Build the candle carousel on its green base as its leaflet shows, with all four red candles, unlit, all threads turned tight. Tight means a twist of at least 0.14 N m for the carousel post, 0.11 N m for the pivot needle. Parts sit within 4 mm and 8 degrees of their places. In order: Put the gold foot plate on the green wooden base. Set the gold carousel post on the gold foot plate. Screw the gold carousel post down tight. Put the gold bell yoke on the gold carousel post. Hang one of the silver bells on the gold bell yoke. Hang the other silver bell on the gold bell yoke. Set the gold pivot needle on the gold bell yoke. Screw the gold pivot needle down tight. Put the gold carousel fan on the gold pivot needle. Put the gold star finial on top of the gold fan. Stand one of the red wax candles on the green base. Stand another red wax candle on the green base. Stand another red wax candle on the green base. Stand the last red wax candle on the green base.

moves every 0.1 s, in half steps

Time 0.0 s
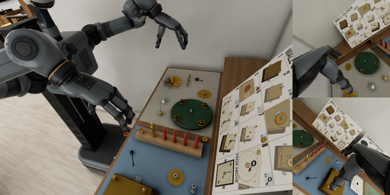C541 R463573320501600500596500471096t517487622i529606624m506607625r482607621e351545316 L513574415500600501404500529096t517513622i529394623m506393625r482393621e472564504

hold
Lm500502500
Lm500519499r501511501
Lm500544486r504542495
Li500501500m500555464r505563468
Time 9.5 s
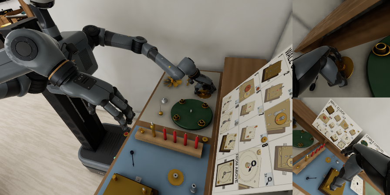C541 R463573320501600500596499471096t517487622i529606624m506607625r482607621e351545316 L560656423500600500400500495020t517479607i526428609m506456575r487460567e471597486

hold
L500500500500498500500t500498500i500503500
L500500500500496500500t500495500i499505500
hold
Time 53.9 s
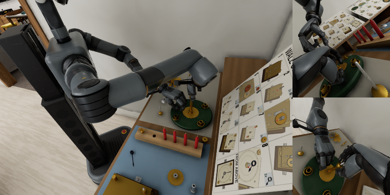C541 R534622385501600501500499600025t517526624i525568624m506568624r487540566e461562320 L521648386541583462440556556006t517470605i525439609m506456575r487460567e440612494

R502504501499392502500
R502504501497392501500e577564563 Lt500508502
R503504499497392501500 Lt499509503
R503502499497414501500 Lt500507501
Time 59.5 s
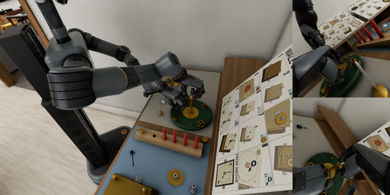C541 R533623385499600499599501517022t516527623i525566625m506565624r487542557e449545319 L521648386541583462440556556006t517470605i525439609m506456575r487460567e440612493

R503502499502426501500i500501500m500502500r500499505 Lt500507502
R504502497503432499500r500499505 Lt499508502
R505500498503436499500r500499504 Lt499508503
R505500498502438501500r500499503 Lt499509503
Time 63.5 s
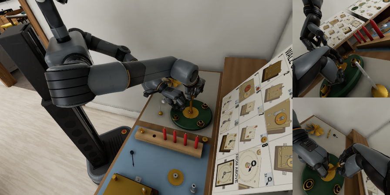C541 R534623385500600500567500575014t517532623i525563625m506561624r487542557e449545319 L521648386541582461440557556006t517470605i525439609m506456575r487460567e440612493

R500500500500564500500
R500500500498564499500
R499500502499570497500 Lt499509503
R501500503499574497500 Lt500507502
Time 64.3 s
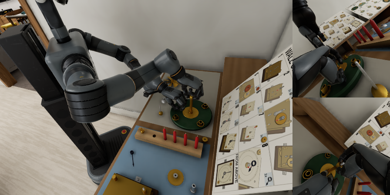C541 R533623385500600501594500467014t517531623i525563625m506560624r486542557e458562318 L521648386541583462440556556006t517471606i525439609m506456575r487460567e440612494

R502498501497588501500 Lt499508501
R501498503496544500500 Lt500507501
hold
Rt502508498i500494499m500497499
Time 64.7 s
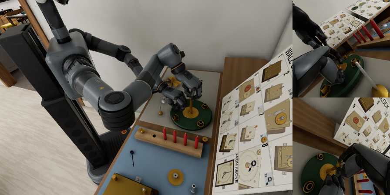C541 R533623385500600500574500432014t516531623i525562625m506560624r486542557e468574323 L521648386541583462439556556007t517471605i525439609m506456575r487460567e440611494

Rt502506499i500495499 Lt499508502
R500498500500498500500t501505499i500497499m500498499 Lt499509503
R500498500500496500500t500501500i500499500m500499500 Lt500507502
R500500500500494500500t499500500i500501500m500501500 Lt500507502
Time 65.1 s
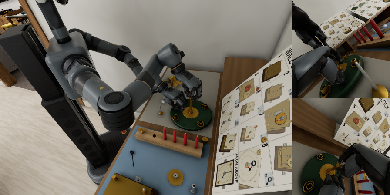C541 R533623385500600500575500434015t517530623i525563625m506561624r486542557e467574323 L521648386541583462440556556007t517471606i525439609m506456575r487460567e440611494

Rt500499500i500501500m500501500
R501500498500484500500t500498499i500502499m500502499
R503500499501446503500t500497499i500502499m500503499 Lt499507502
R501502498501410503500t500497500i500502500m500503500
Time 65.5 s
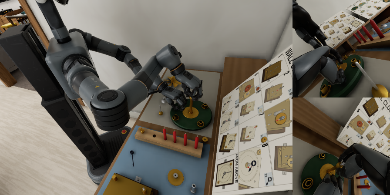C541 R533623385500600500587500450020t517528623i525565624m506563624r486542557e463568320 L521648386541583462439556556007t517471606i525439609m506456575r487460567e440611494

R500500500500396500500 Lt499508501
R499500502502398501500i500501500m500503500r500499504 Lt500507500
R502500501502410501500r500498506
R503502499502422501500m500502500r500498506 Lt500507502
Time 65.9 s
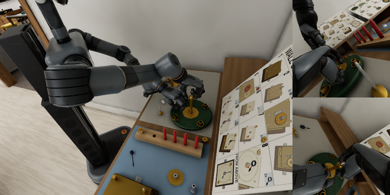C541 R533623385500600499598501521024t516526623i525567625m506566624r487541560e448544320 L521648386541583462440556556007t517471605i525439609m506456575r487460567e440612494

R504502497502428501500m500501501r500499505 Lt500507503
R505500496502434501500r500500504
R505498498502438501500
R504500502502438501500 Lt500506501
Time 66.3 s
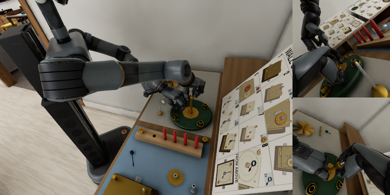C541 R533623385500600499575501566025t516526623i525567624m506567625r487540566e448543320 L521648386541583462440556556007t517471606i525439609m506456575r487460567e440612494

R502502501502432501500r500500501
R502502501502426501500
R502502501501418503500 Lt499509503
R502502501499408502500 Lt500507501
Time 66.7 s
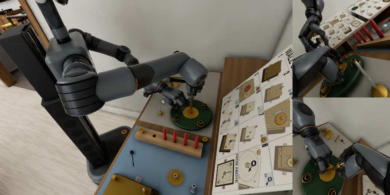C541 R534622385500600500529500596025t516526623i525567624m506567625r487540566e455554318 L521648386541583462440556556006t517471606i525439609m506456575r487460567e440612494

R502502501499398502500e572582523 Lt500507501
R503504499499392502500
R502504501499392502500
R500506500497392501500 Lt500507502
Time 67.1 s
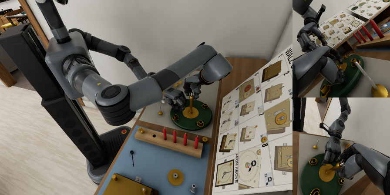C541 R534623385501600501453499588025t516526623i525567624m506567625r487540567e470571326 L521648386541583462440556556007t517471605i525439609m506456575r487460567e440611494

R500504500497396501500 Lt499509503
R503504499496432503500 Lt500507501
R503502499496474503500
Lt500506501
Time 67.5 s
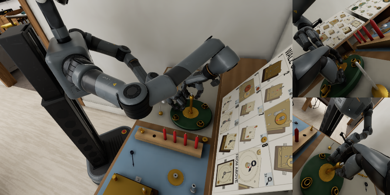C541 R534623385500600501415499553025t516526623i525567624m506567625r487540567e479578335 L521648386541583462439556556007t517471605i525439609m506456575r487460567e440611494

Lt499507502
R503502499498502499500t500501500i500499500m500497500 Lt499508502
R503502499498504499500t500504500i500496500m500495500 Lt499509503
R501502498500506500500m500495500 Lt500507501
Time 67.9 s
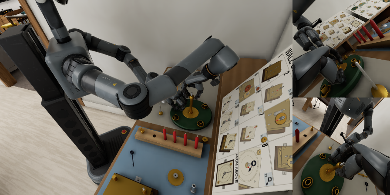C541 R534623385500600500416500554022t517527623i525566624m506565625r487540567e479578335 L521648386541583462440556556007t517471605i525439609m506456575r487460567e440611494

R501502498500506500500t500504500i500496500m500495500 Lt500507502
R502502501500506500500t500499500i500496500m500495500
R502502501500508500500i500495500m500499499
R503502499500508500500t501504499i500499499m500498498 Lt500508501
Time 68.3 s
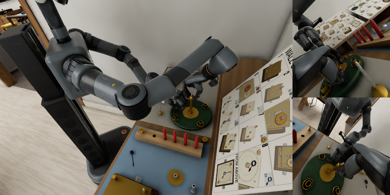C541 R533623385500600500419500559017t516528623i525562625m506561625r487540567e478578334 L521648386541583462440556556007t517471606i525439609m506456575r487460567e440612494

Rt501509498i500498499m500496498r500500498 Lt500507501
Rt501512497i500496498m500494498r500500497 Lt500507501
Ri500494499
Ri500494498r500500497
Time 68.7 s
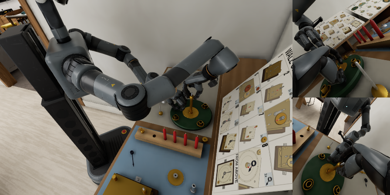C541 R534623385500600500420500560014t517531623i525562624m506561624r487540564e478577334 L521648386541583462440556556007t517471605i525439609m506456575r487460567e440611494

R502500501499502502500r500500497 Lt500507502
R502500501500536500500r500500497e479482475 Lt500508502
R503500499500580500500r500500497 Lt500507502
R501500498500602500500 Lt499509503
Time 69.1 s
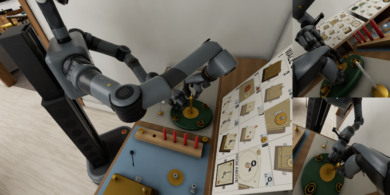C541 R534623385500600500441500581014t516531623i525562624m506560624r487540560e473574328 L521648386541583462439556556007t517471605i525439609m506456575r487460567e440611494

R501500498500606500500r500501497
R501500498501606498500 Lt500506501
R501500498501606498500
R501500498501594498500r500501499
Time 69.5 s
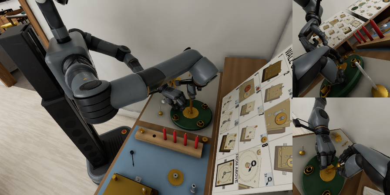C541 R534623385500600499517501599014t516531623i525562624m506560624r487541557e457558319 L521648386541583462440556556007t517471606i525439609m506456575r487460567e440611494

R501500498500584500500
R502500496500576500500
R501500498501570498500 Lt499509503
R501500498501564498500 Lt499507501
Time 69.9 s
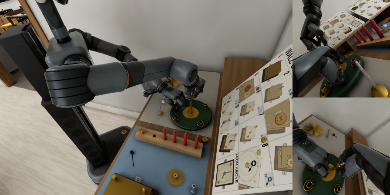C541 R534623385499600500569501572014t516531623i525563624m506560624r487542557e449545319 L521648386541583462439556556006t517471606i525439609m506456575r487460567e440612494

R500500500500562500500e487476507 Lt499507501
R500500500498566499500
R500500500499572497500
R500500500499574497500 Lt499507502
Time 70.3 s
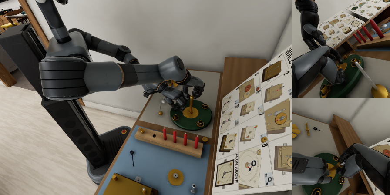C541 R533623385499600500595501531014t516531623i525563624m506561624r487542557e448542320 L521648386541583462439556556007t517471605i525439609m506456575r487460567e440611494

R502500501499584497500
R502500501500594500500 Lt499509503
R503500499500602500500e576638503 Lt500507501
R503500499498606499500 Lt500506501
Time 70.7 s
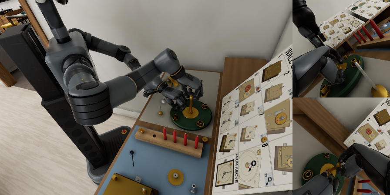C541 R533623385500600502593501463014t516531623i525562624m506560624r487542557e459563318 L521648386541583462440556556007t517471606i525439609m506456575r487460567e440611494

R502498501496578500500
R502498501496536500500 Lt500507502
R500498500 Lt500508502
Rt502508499i500496499r500501499 Lt500507501
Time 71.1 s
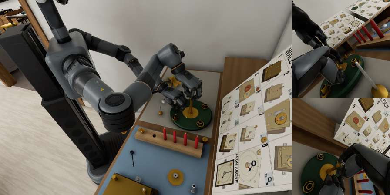C541 R533623385500600500574500433014t516531623i525562624m506560624r487542557e467576323 L521648386541583462439556556007t517471605i525439609m506456575r487460567e440611494

Lt500507502
Rt502508498 Lt500506501
Lt500506502
Lt500507501
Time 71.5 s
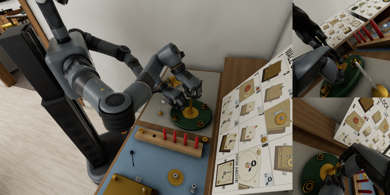C541 R533623385500600500574500433014t517531623i525563624m506560625r486543556e468576323 L521648386541583462439556556007t517471605i525439609m506456575r487460567e440611494

Lt499508503
Lt499507501
Lt500506501
Lt500506501
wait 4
Lt499507502
Lt499508503
Lt500506501
Lt500507502
Lt500506501
hold
hold
hold
Lt500507501
Lt499509503
Lt500506501
Lt499507501
Lt500506500
hold
Lt499508503
hold
hold
hold
Lt500506501
Lt500506500
Lt500507501
Lt499508502
hold
hold
hold
Lt500506501
hold
Lt500507501
Lt500508502
R502500501500498500500t501504499i500498500m500497499 Lt500506501
R501500498500496500500t500501500i500499500m500499500
R501500498500494500500t500499500i500501500m500501500
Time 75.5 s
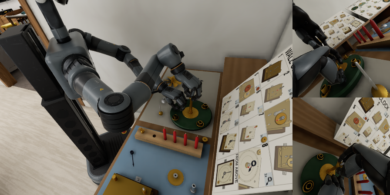C541 R533623385501600500575499434016t517530623i525563625m506560625r486543556e467575323 L521648386541583462439556556007t517471605i525439609m506456575r487460567e440611494

Rt500499500i500502500m500502500 Lt500507502
R503500499502480501500t500498500i500502500m500503500 Lt499509503
R503502499501440503500t500498500i500503500m500503500 Lt500507501
R501502498499410502500t500497500i500502500m500503500 Lt500506501
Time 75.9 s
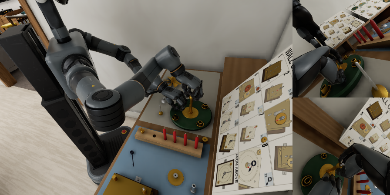C541 R533623385500600500592500460021t517527623i525566625m506564625r486543556e462569319 L521648386541583462439556556007t517471606i525439609m506456575r487460567e440611494

R500502500500400500500
R499502502502402501500t500499500m500503500r500498504 Lt500507502
R502500501504414502500r500499505 Lt500507502
R503500499504426502500r500499505
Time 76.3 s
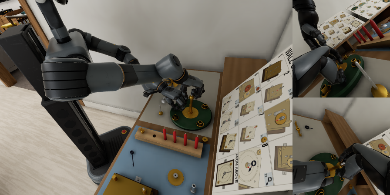C541 R533623385499600499596501527025t517526623i525567625m506567625r487542560e448543320 L521648386541583462440556556007t517471606i525439609m506456575r487460567e440611494

R504500497502430501500i500501500r500499506 Lt499509503
R506500497502434501500r500499505 Lt500506501
R505500498503440499500r500499504 Lt499507501
R503502499500440500500 Lt500506500
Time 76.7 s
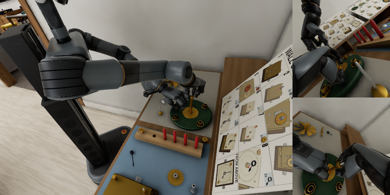C541 R534623385500600500572500569025t517526623i525568625m506567625r487540566e448542320 L521648386541583462440556556007t517471605i525439609m506456575r487460567e440611494

R503502499499436502500
R502502501499426502500r500500501
R502502501502418501500 Lt500506502
R502502501501408503500
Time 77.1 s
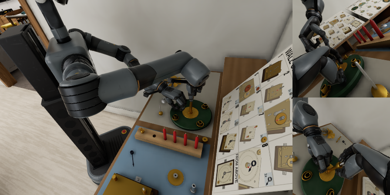C541 R534622385501600500523500597025t517526623i525568625m506567625r487540567e454553318 L521648386541583462440556556007t517471605i525439609m506456575r487460567e440611494

R502504501499396502500 Lt499507502
R502504501499390502500 Lt499508502
R503504499499392502500e579580555 Lt500507501
R503504499497392501500
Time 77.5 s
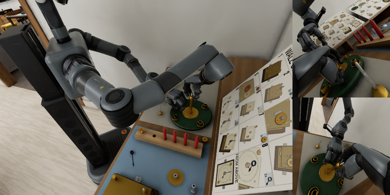C541 R534623385501600501445499583025t517526623i525568625m506567625r487540567e470573325 L521648386541583462439556556007t517472605i525439609m506456575r487460567e440611494

R502504501497394501500 Lt500506501
R502504501496430503500 Lt500506502
R503502499496472503500
Lt499507502
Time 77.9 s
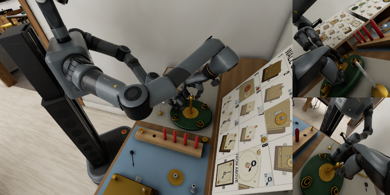C541 R534623385500600501415499553025t517526623i525568625m506567625r487540567e479580336 L521648386541583462439556556007t517471605i525439609m506456575r487460567e440611494

Lt499508502
Lt500507501
Lt500507502
R502502501498502499500t500504500i500496500m500495500
R501502498498504499500t500505500i499495500m500494500
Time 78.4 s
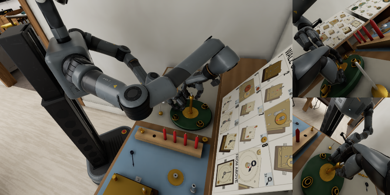C541 R534623385500600500416500554024t517527623i525567625m506566625r487540567e479580336 L521648386541583462439556556007t517471606i525439609m506456575r487460567e440611494

R501502498500506500500i499494500m500494500 Lt500506501
R503502499500506500500t500504500i499494500m500494500
R503502499500508500500t500501499i500498499m500498499
R503502499500508500500t501506498i500497498m500497498r500500498
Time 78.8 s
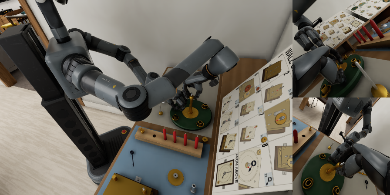C541 R534623385500600500418500558016t516530624i525563625m506561626r487540567e479580335 L521648386541583462440556556007t517471605i525439609m506456575r487460567e440611494

R503502499500506500500t501510497i500495498m500496497r500500497
Rt502511497i500494498m500495497 Lt499508502
Rm500495498r500500497 Lt499507501
Rr500500497
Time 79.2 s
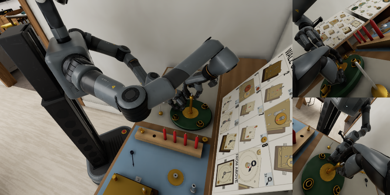C541 R534623385500600500420500560014t517531623i525563624m506561624r487540564e478579334 L521648386541583462439556556007t517471605i525439609m506456575r487460567e440611494

Rr500500497 Lt499508503
R502500501500514500500r500500497
R503500499500554500500e468478462
R501500498500590500500r500501497 Lt499508502
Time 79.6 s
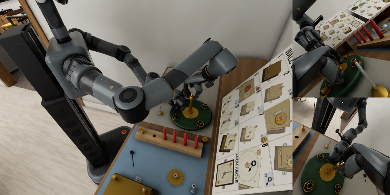C541 R534623385500600500432501573014t517531623i525563624m506560624r487540560e475577331 L521648386541583462439556556007t517472606i525439609m506456575r487460567e440611494

R501500498500604500500 Lt500506501
R501500498502606501500 Lt500506500
R501498498501608498500r500501499
R501498498501604498500 Lt500507501
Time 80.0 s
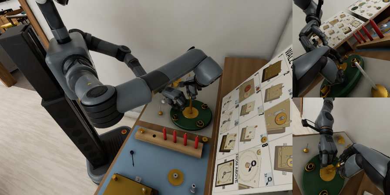C541 R534623385500600499505501600014t517531623i525563624m506560624r487542558e459562319 L521648386541583462440556556007t517471605i525439609m506456575r487460567e440611494

R501500498501592498500
R501500498500582500500
R501500498500574500500
R501500498501566498500
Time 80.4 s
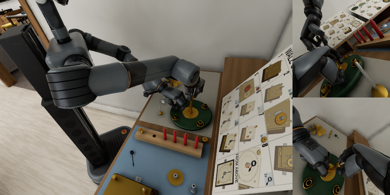C541 R533623385499600499564501577014t517531623i525563624m506560624r487542557e449545319 L521648386541583462440556556007t517471605i525439609m506456575r487460567e440612494

R500500500501560498500e484460512
R502500501498560499500
R500500500500566500500
R499500502501574498500e507520492
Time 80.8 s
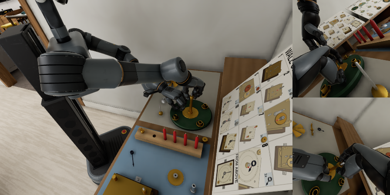C541 R533623385499600500592501539014t517531623i525563624m506560624r487542557e447540321 L521648386541583462439556556007t517472605i525439609m506456575r487460567e440611494

R502500501499578497500
R502500501499586497500
R503500499498596499500e562624486
R504498500498602499500
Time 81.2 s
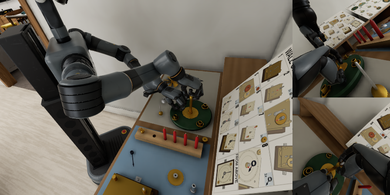C541 R533623385500600501597500475014t517531623i525563624m506560624r487542557e455557318 L521648386541583462440556556007t517471605i525439609m506456575r487460567e440611494

R504498502497598501500
R501498503497564501500e556574535
R501500503497524501500
hold
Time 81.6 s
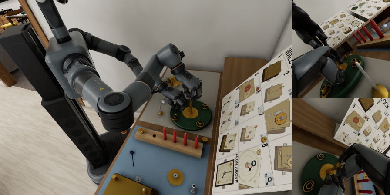C541 R533623385500600500574500433014t516531623i525563624m506560624r487542557e467575323 L521648386541583462439556556007t517472605i525439609m506456575r487460567e440611493

Rt501508498m500498499r500501499
Rt501507498i500496499
hold
R502498501m500498499
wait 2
R502498501500496500500t501504499i500497499m500499499
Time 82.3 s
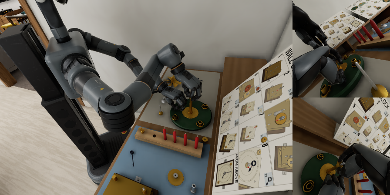C541 R533623385500600500574500433014t516531623i525563624m506560624r486543556e467575323 L521648386541583462439556556007t517472605i525439609m506456575r487460567e440611493

R502498501500494500500t500501500i500499500m500499500
R502498501500496500500t500499500i500501500m500501500
R502498501500492500500t500499500i500501500m500501500
R503500499500456500500t500498500i500502500m500502500
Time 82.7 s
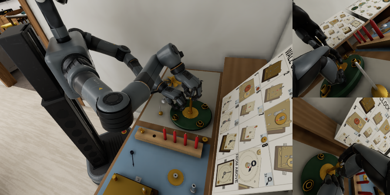C541 R533623385500600500577500437017t516529623i525565625m506562625r486543556e466574322 L521648386541583462439556556007t517472605i525439609m506456575r487460567e440611493

R503502499502418501500t500497500i500503500m500503500
R501502498501402503500i500502500
R500502500500400500500
R502502501502410501500m500503500r500498504e444394515
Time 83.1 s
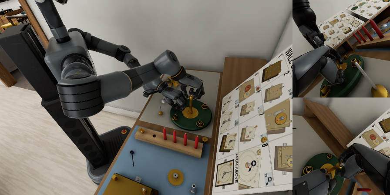C541 R533623385500600499600500499023t516527623i525567625m506565625r486543556e452549318 L521648386541583462440556556007t517472605i525439609m506456575r487460567e440611493

R500502500501422503500r500497506
R504500497502428501500r500498507
R505502496502432501500r500499506
R506502497502436501500r500500504
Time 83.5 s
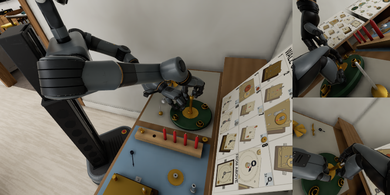C541 R533623385500600499585501553024t516527623i525567625m506567625r487540564e447542320 L521648386541583462439556556007t517471605i525439609m506456575r487460567e440611494

R505502498502440501500
R503500499502438501500r500500501
R502502501499430502500r500500501
R502502501500422500500
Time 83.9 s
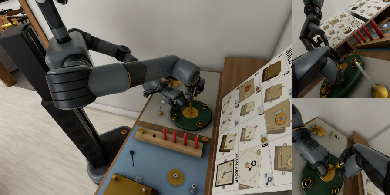C541 R534622385500600500551500586024t516527623i525567625m506567625r487540566e451549318 L521648386541583462440556556007t517471605i525439609m506456575r487460567e440611494

R502502501502412501500
R502502501501402503500
R502504501499394502500
R503506499497392501500
